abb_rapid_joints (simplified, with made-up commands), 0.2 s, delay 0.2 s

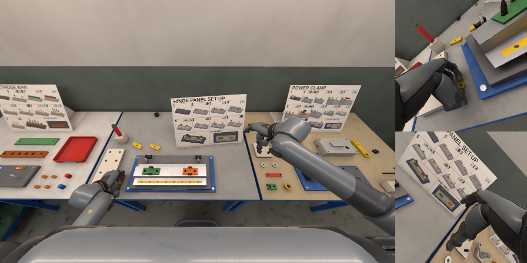R joints -4 65 -19 132 36 -59 34, 481 -264 190, 0 -1 -100, 97 26 0, 96, tips 17 -13 122, 29 106 123, 6 107 125, -18 107 121. L joints -39 37 -6 114 12 -35 27, 339 404 -1, 0 0 -100, -99 -14 0, 5, tips 17 -30 107, 25 -60 108, 6 -44 74, -13 -40 66. Torso joints 817. Base. Head 0 52. Camera 125 0 715, 61 0 -79, 0 -100 0
T_ROB_R: MoveAbsJ [-4.4,65.0,-19.0,131.7,36.4,-59.0,34.1], v10, fine, tool0;
T_ROB_R: g_MoveTo 96.0;
T_ROB_R: Set_thumb [16.9,-12.7,121.9];
T_ROB_R: Set_index [29.1,106.0,123.5];
T_ROB_R: Set_middle [5.6,107.0,124.6];
T_ROB_R: Set_ring [-18.0,106.9,121.0];
T_ROB_L: MoveAbsJ [-38.6,36.6,-6.4,113.9,12.1,-34.6,27.1], v10, fine, tool0;
T_ROB_L: g_MoveTo 5.5;
T_ROB_L: Set_thumb [17.4,-30.0,107.0];
T_ROB_L: Set_index [25.2,-60.3,108.4];
T_ROB_L: Set_middle [5.6,-43.7,73.9];
T_ROB_L: Set_ring [-13.1,-40.4,66.2];
Set_torso [817.1];
Set_base [0.0,0.0,0.0];
Set_head [0.0,52.1];

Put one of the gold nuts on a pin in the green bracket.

T_ROB_R: MoveAbsJ [-4.4,65.0,-19.0,131.8,36.4,-59.0,34.1], v10, fine, tool0;
T_ROB_R: Set_thumb [16.8,-12.6,122.0];
T_ROB_R: Set_index [29.1,105.9,123.5];
T_ROB_R: Set_middle [5.6,106.9,124.6];
T_ROB_R: Set_ring [-18.0,106.8,121.1];
T_ROB_L: MoveAbsJ [-38.6,36.7,-6.5,113.8,12.4,-34.6,27.1], v10, fine, tool0;
T_ROB_L: g_MoveTo 0.0;
T_ROB_L: Set_thumb [18.4,-33.0,105.9];
T_ROB_L: Set_index [25.2,-56.3,107.4];
T_ROB_L: Set_middle [5.6,-43.7,69.6];
T_ROB_L: Set_ring [-13.2,-40.4,61.9];
Set_base [0.1,0.1,0.0];
